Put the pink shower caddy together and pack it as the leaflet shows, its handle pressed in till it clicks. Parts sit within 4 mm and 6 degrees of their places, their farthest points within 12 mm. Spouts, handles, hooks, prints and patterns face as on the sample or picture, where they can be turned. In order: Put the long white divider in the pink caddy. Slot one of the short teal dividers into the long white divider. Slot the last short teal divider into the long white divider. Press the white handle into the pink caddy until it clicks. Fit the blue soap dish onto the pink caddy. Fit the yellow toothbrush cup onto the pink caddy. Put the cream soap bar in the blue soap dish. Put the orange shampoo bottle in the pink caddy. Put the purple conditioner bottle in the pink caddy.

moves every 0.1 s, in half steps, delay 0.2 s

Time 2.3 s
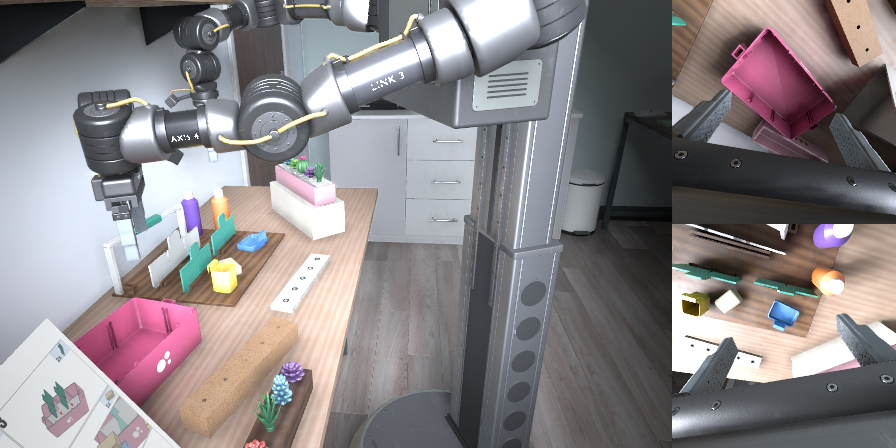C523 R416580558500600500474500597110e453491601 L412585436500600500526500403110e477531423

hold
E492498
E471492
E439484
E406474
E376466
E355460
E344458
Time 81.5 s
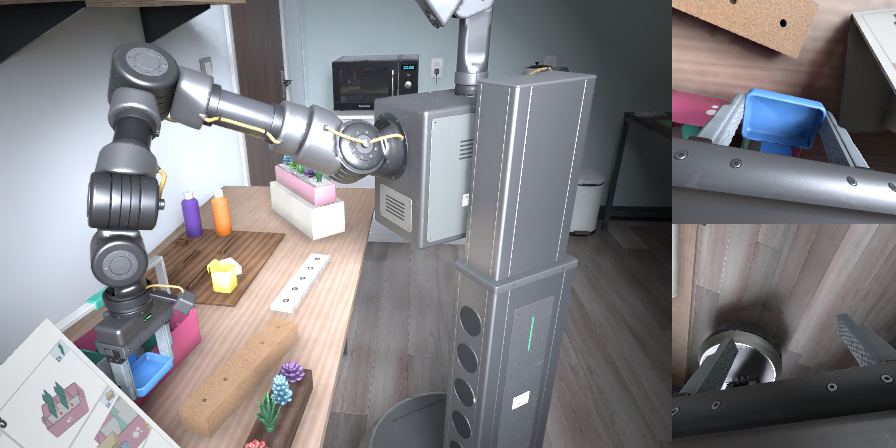C523 R608643647500600500589500545110e658554620 L422627401501600500468501405079e421521451

L500500500
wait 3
L496510504500500502500
L490520508
L490526508
L492526504
L498526502
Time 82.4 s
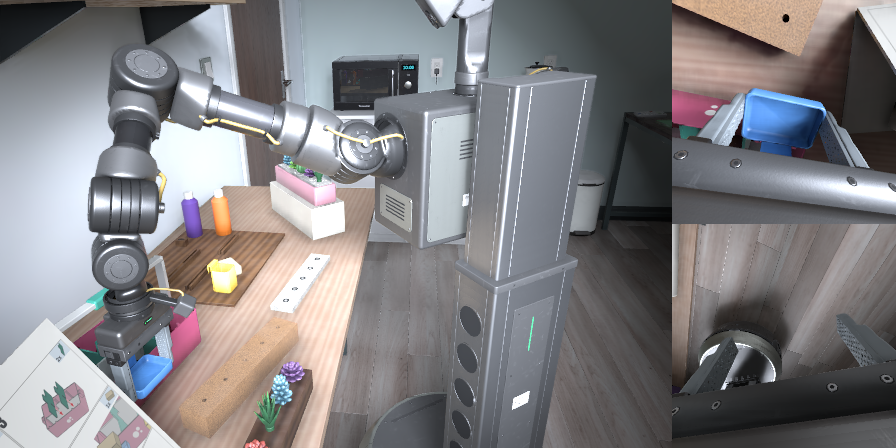C523 R608643647500600500589500545110e658554620 L420630402500600500468500405079e421522451

L500526500
L500524500
L500524500
L500522500
L500520500
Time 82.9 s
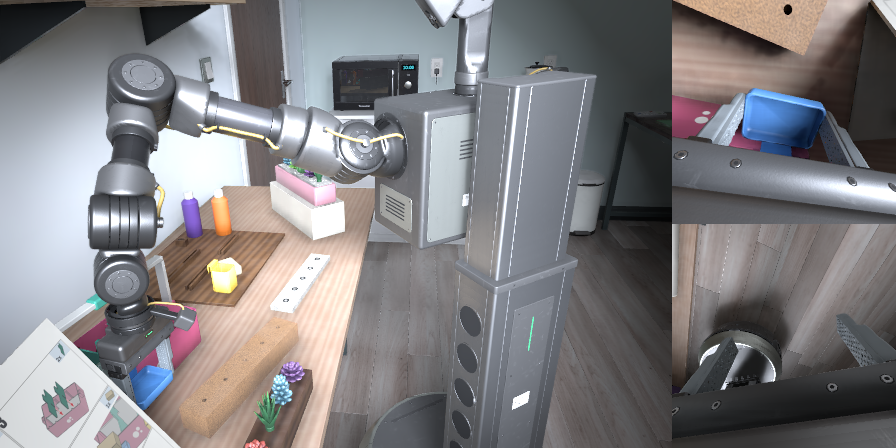C523 R608643647500600500589500545110e658554620 L420637402500600500468500405079e420526449

hold
L500504500
hold
hold
L500502500500500500523
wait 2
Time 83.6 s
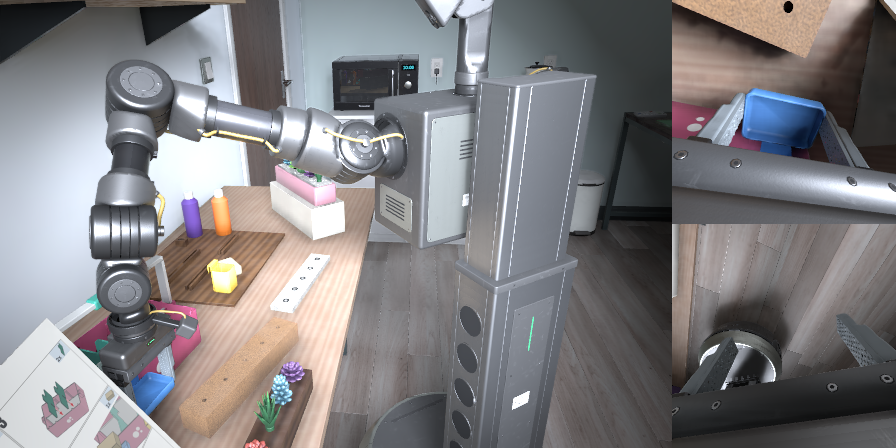C523 R608643647500600500589500545110e658554620 L420639402500600500468500405082e420527448

hold
hold
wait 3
L500484500
L500464502
L498434508500506500500
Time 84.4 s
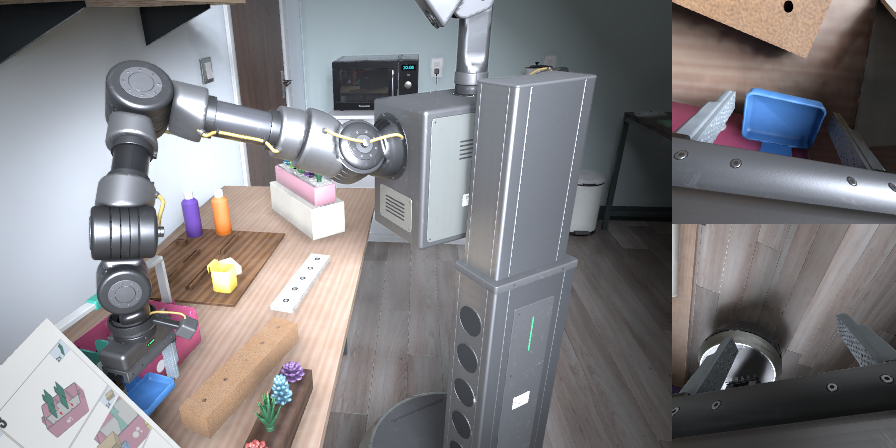C523 R608643647500600500589500545110e658554620 L420638402500600500468500405102e420527448

L495410518500516500500
L488396536500530500500
L484392551500544500500
L481396561500554500500
L481400567500560500500
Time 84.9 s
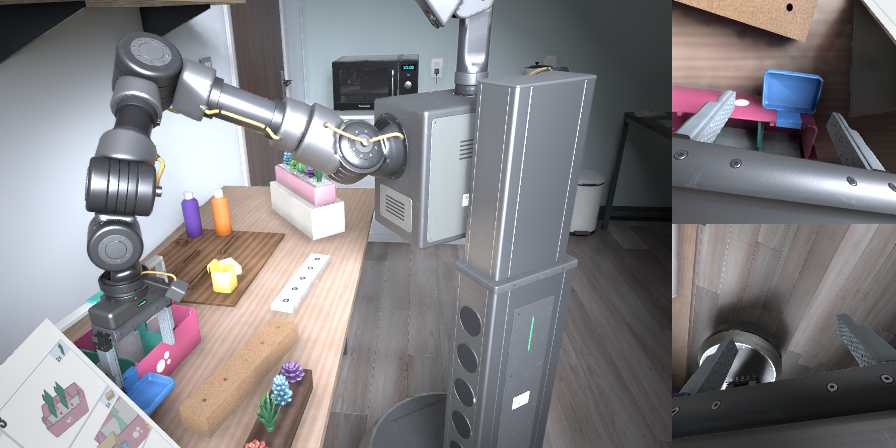C523 R608643647500600500589500545110e658554620 L418618407500600500452500412102e423514460

L481408575500566500500
L482418583500572500500
L484444593500580500500
L485470599500586498500
L489490604500592498500
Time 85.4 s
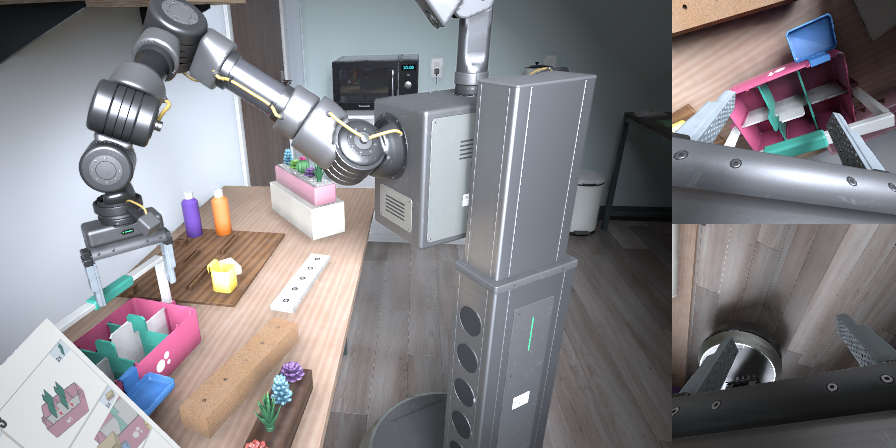C523 R608643647500600500589500545110e658554620 L414597426499600500413499451102e429502482

L493498604500594498500
L499502602502592500500
L505504602502592500500
L511508601502592500500
L515514601500594500500
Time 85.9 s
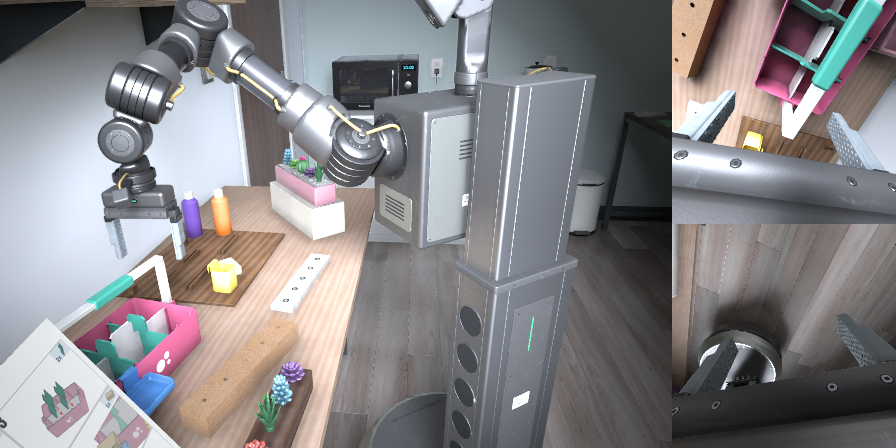C523 R608643647500600500589500545110e658554620 L413596451500600500403500525102e434504505

L521530601500594500500e538522588
L525546599500592500500
L532558598500590500500
L534564596500588500500
L540568594500588500500
